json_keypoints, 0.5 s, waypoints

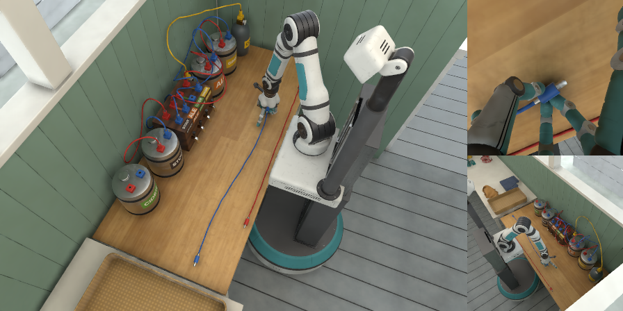R 320 -276 25, 2 -10 -99, -99 -17 0, 13, tips 0 -14 145, 112 -36 129, 8 13 145, -7 13 145, -99 -32 140. Base. Camera 66 807 1395, 20 -48 -86, -93 -38 0
{"arm": {"points": [317.8, -264.2, 144.8, 336.4, -273.4, 25.5, 303.9, -279.0, 25.4], "thumb": [0.0, -13.9, 145.4], "index": [111.7, -36.5, 129.4], "middle": [7.6, 12.7, 145.4], "ring": [-6.9, 13.1, 145.1], "little": [-99.5, -31.9, 140.3]}, "base": [0.0, 0.0, 0.000]}

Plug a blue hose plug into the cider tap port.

{"arm": {"points": [313.3, -325.5, 244.1, 343.2, -334.8, 126.6, 305.8, -343.9, 124.2], "thumb": [0.0, 19.6, 116.6], "index": [111.5, -36.6, 129.7], "middle": [-8.6, -14.2, 122.4], "ring": [8.7, -12.9, 122.9], "little": [-99.4, -31.3, 140.6]}, "base": [0.0, -0.8, 0.000]}
